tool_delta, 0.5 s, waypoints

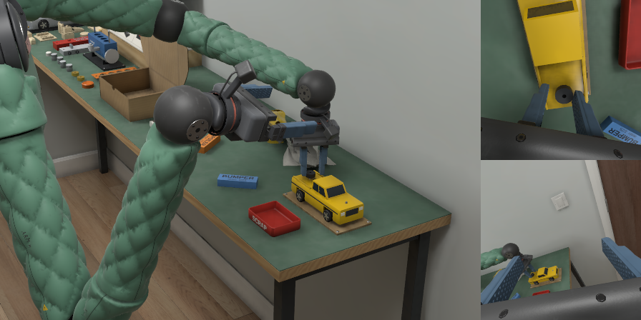R 76 494 1229, 77 20 61, 57 21 -79, 110. L 176 856 1741, 0 100 0, -99 0 -15, 34. Base. Camera 935, 0 43 90, 100 0 0

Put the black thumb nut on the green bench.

R500499499500500500500 L499500500500500501478 B500500500
